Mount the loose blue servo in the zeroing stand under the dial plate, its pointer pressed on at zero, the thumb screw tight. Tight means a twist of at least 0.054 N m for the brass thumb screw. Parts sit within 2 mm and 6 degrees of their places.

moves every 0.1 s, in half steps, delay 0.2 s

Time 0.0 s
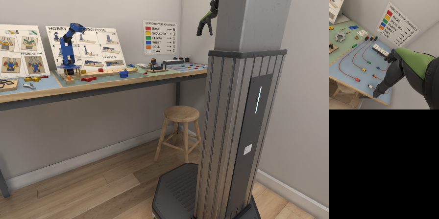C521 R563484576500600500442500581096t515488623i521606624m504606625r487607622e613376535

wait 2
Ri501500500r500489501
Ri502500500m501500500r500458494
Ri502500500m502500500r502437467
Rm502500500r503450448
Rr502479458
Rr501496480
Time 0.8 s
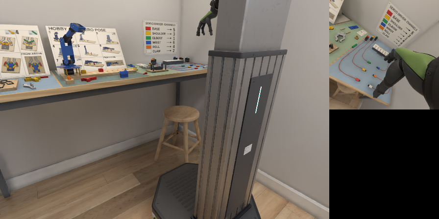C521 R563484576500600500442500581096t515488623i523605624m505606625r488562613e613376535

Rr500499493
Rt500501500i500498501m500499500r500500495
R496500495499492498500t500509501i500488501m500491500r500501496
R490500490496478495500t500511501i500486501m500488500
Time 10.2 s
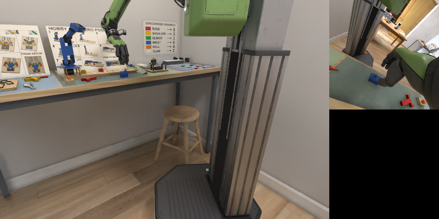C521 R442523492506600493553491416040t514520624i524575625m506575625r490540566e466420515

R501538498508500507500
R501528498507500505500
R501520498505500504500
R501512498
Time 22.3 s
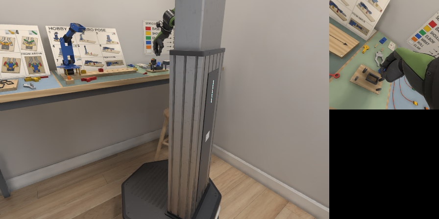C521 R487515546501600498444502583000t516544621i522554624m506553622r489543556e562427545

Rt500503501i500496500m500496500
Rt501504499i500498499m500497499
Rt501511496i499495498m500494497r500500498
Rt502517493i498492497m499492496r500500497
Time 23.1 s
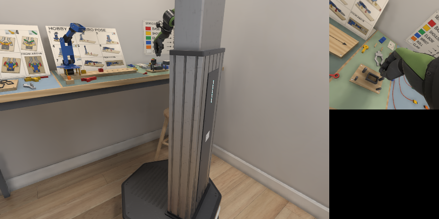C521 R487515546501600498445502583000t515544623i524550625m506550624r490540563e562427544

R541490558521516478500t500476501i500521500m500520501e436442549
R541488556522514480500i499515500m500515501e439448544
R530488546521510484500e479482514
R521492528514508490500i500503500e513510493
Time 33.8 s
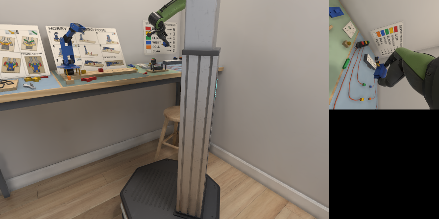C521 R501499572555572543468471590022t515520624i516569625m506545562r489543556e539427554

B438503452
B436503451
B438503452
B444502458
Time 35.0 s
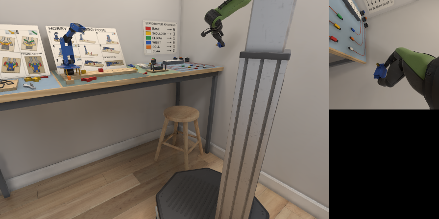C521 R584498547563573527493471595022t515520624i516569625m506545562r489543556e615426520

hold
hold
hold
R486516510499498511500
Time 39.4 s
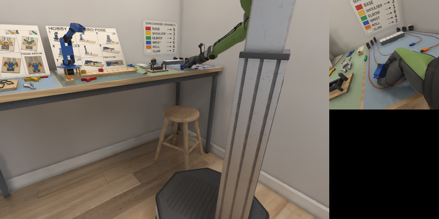C521 R528538565421561496493497600022t516519625i515568625m506545562r489543556e606470496

Rt500506499i501494499
Rt500499500i500501500
R500502500500500500500t500498500i500502500
Rt500497500i500503500
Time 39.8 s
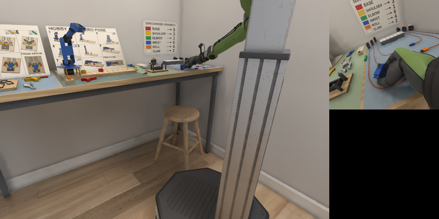C521 R528538565421561496493497600023t516519625i515569625m506545562r489543556e606470496

Rt500496500i500504500
Rt500490500i500513500m500499505r500498504
Rt499487500i500517500m500499506r501497506
Rt499491500m500500506r501498508
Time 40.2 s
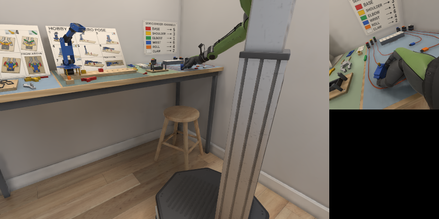C521 R528538566421561496493497600028t516515625i515572625m506545562r489543556e606470496

Rm500500506
Rm500500505r500500504
Rm500500504
Rm500500502
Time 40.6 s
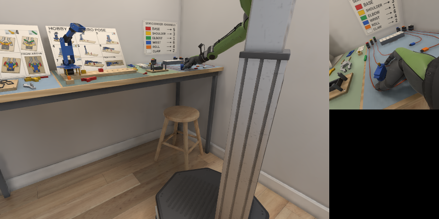C521 R528538566421561496493497600047t516504625i515589625m506544570r490540564e606470496

Rt499500499
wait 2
R502498499
R506494500
R513490500498498499500
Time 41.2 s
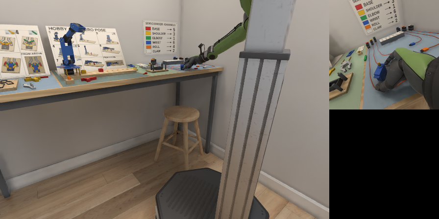C521 R528538566421561496493497600047t515504624i515589625m506544574r490540566e606470496

R517486501t500500501
R520482502498496499500
R522472504496494499500
R523458508493492498500
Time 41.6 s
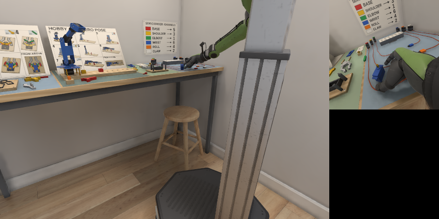C521 R531536566422562494492499600048t515504624i515589625m506544574r490540566e608467498

R519446507489490497500
R511442503489488497500
R504450499489488497500
R499462496489490497500
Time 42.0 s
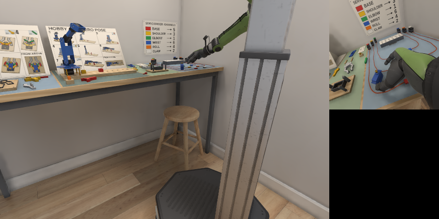C521 R535528567423562486486505599048t515504625i515589625m506544574r490540566e614456504

R496478495
hold
hold
hold
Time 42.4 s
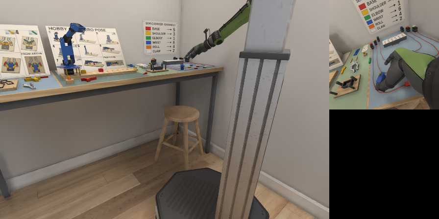C521 R535521566425563478480511597048t515504625i515589625m506544574r490540566e615444511

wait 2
Rt500498500i501503501m500500505
Rt500493500i504508501m499505523
Rt500488499i506510500m498528544
R500498500t500487499i506511499m499551543
Rt500491498i505509498m501554525
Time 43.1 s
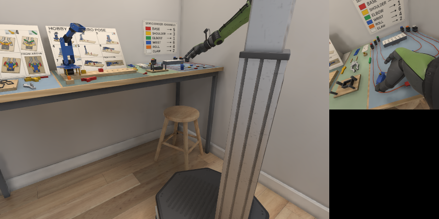C521 R535521566425562478480511597056t515499625i517595626m506545590r490540566e615444511

Rm502534506
Rm501516500
Rm501506500
hold
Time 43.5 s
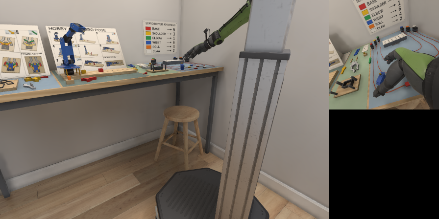C521 R535521566425562478480511597096t515489623i523606624m506602625r490540566e615444511

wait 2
B501500502
B509500509
B519500520
B524501525
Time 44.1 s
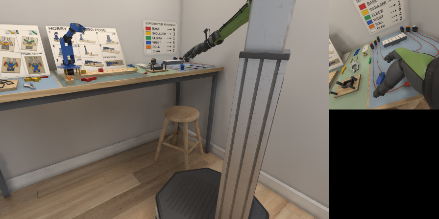C521 R535521566425562478480511597096t515488623i523606624m506606625r490540566e615444511

B516500520
hold
hold
hold
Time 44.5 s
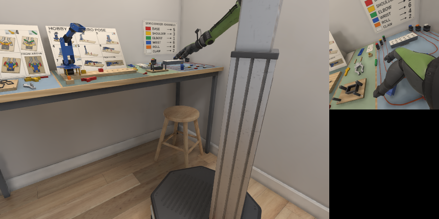C521 R520521569427563474475511596096t515488623i523606624m506606625r490540566e604444519

R502500500500500500500
hold
hold
R501498498
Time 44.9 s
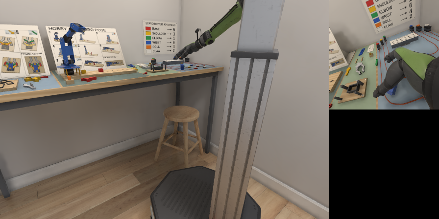C521 R521521568426562474475511596096t515488623i523606624m506606625r490540566e604444518

hold
hold
hold
hold
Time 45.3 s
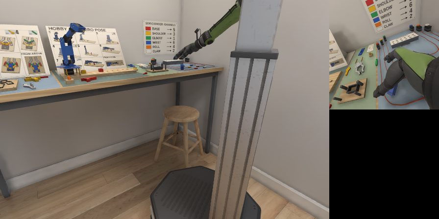C521 R521521569427563474475511596096t515488623i523606624m506606625r490540566e604444518

hold
hold
R500496500
R500484500e500484500
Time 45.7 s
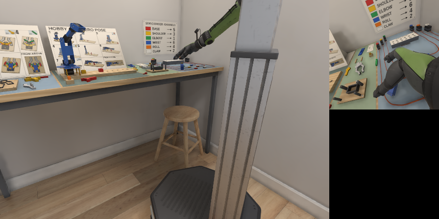C521 R521521569427563474475511596096t515488623i523606624m506606625r490540566e604444518

R500466500e500466500
R501450498e500452502
R501446498e499446504
R500448498e500448502
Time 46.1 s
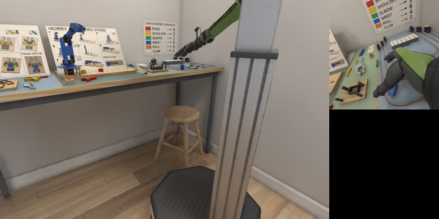C521 R521518569427563474475511596096t515488623i523606624m506606625r490540566e604441519

R500460498e501460496
R500476498e501478496
hold
hold
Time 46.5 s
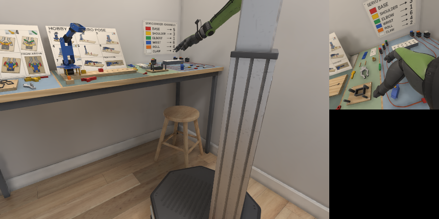C521 R521507569427563473475511596096t515488623i523606624m506606625r490540566e604431519

hold
hold
hold
hold
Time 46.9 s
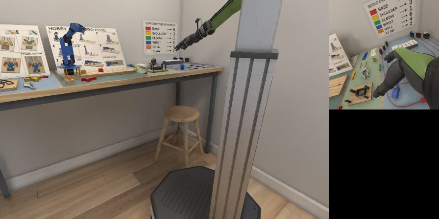C521 R521507569427563474475511596096t515488623i523606624m506606625r490540566e604430518

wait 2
R496506517503514497500t500506502i500495501m500498500
R494510534504530493500t500517502i500485501m500489500
R492514549505546488500t500517501i500485501m500488500
R493514555507558486500i500488500m500488500
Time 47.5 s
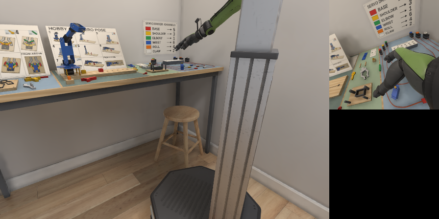C521 R521507570426563476478511597096t515489623i523604625m506606625r490540566e604431518

R499514552504564484500t500510500i500488500m500488500
R502510541500564484500t500514500i500488500m500488500
R506508525498564482500t500508500i500489500m500488500
R509504512494562483500i500495500m500489500
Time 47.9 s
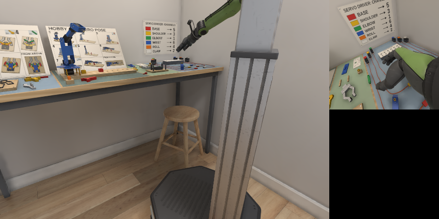C521 R520510582429570506516508598066t515507624i523586625m506590625r490540566e600439515

R512500497490562484500t500502500i500496500m500495500
R513498484485560483500m500496500
R511496470481560482500t501500500i500499500m500499500
R510494458479558481500t501507499i500496499m500494499r500500499
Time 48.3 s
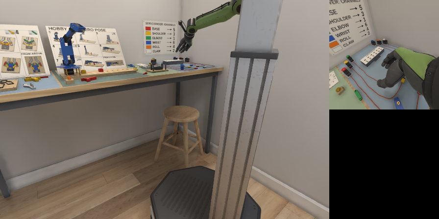C521 R523512586447579531558507581045t515516624i523576626m506576625r490540566e593450511

R507492445474558480500t500502500i501500500m500499500r500500501
R505496437470556479500i500501500r500500501
R501508438464552478500
R498524445461546477500m500501500
